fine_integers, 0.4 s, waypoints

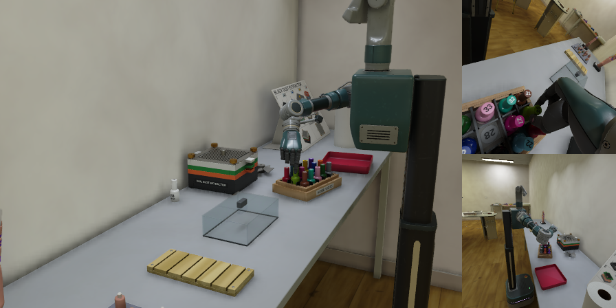R 319 -157 988, -1 0 -100, -23 97 0, 8, tips 16 28 125, 16 57 126, 7 45 63, -10 42 56, -22 42 51. Base. Camera -6 1419 1488, 33 -91 -27, -94 -34 -2
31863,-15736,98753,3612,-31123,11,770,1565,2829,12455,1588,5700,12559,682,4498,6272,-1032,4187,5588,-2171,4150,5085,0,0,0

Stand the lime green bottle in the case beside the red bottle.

31855,-15704,97720,3623,-31136,23,0,1665,4329,11955,1884,4248,12046,678,4444,6329,-1032,4287,5588,-2101,4100,5153,-4,-1,0
